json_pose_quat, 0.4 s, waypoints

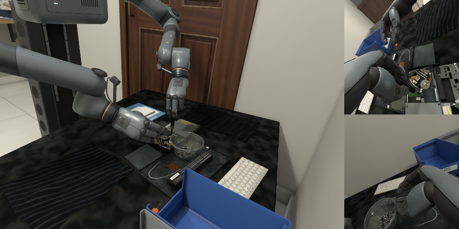R 542 -29 637, 30 81 -50, 94 -34 1, 8, tips 16 29 123, 25 64 125, 6 44 75, -13 40 67. L 483 125 618, 5 0 -100, -48 88 -2, 8, tips 16 -34 123, 24 -57 124, 6 -59 124, -14 -43 56. Base. Camera 883 -468 960, -50 74 -44, 81 59 7
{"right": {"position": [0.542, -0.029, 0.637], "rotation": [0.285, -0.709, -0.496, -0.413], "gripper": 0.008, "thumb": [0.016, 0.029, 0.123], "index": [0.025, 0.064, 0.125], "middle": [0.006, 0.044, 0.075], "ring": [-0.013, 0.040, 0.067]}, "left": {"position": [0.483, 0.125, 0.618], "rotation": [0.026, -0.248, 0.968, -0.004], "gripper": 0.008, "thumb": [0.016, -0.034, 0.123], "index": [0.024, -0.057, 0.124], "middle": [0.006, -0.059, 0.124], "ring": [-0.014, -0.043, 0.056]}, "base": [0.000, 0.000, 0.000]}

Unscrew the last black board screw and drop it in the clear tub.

{"right": {"rotation": [0.285, -0.708, -0.497, -0.413], "thumb": [0.017, 0.029, 0.124], "index": [0.025, 0.063, 0.125]}, "left": {"position": [0.485, 0.125, 0.618], "rotation": [0.035, -0.599, 0.800, 0.007], "gripper": 0.000, "thumb": [0.022, -0.069, 0.106], "index": [0.023, -0.039, 0.116], "middle": [0.006, -0.039, 0.113], "ring": [-0.013, -0.042, 0.057]}}
